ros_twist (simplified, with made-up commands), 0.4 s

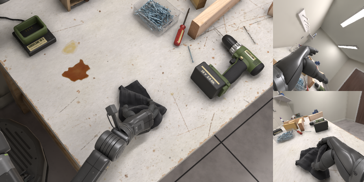R 496 -436 32, 50 60 -63, 82 -57 11, 64, tips 15 7 124, 24 86 126, 6 86 125, -10 40 66, -21 39 60. L 534 -74 356, 51 -85 11, -79 -52 -33, 96, tips 15 12 123, 21 -106 124, 4 -106 125, -13 -107 122, -28 -104 102. Camera 59 -741 1156, 37 27 -89, 72 -69 9

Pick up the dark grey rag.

right_twist: {linear: {x: 0.000, y: 0.002, z: -0.034}, angular: {x: -0.02, y: 0.02, z: 0.00}}
right_gripper: {position: 0.050}
right_thumb: {thumb_x: 0.000, thumb_y: 0.016, thumb_z: 0.000}
right_index: {index_x: 0.000, index_y: -0.017, index_z: 0.000}
right_middle: {middle_x: 0.000, middle_y: -0.017, middle_z: 0.000}
right_ring: {ring_x: 0.000, ring_y: 0.000, ring_z: 0.000}
right_little: {little_x: 0.000, little_y: 0.000, little_z: 0.000}
left_twist: {linear: {x: 0.000, y: 0.000, z: 0.000}, angular: {x: 0.00, y: 0.00, z: 0.00}}
left_gripper: {position: 0.096}
left_thumb: {thumb_x: 0.000, thumb_y: 0.000, thumb_z: 0.000}
left_index: {index_x: 0.000, index_y: 0.000, index_z: 0.000}
left_middle: {middle_x: 0.000, middle_y: 0.000, middle_z: 0.000}
left_ring: {ring_x: 0.000, ring_y: 0.000, ring_z: 0.000}
left_little: {little_x: 0.000, little_y: 0.000, little_z: 0.000}
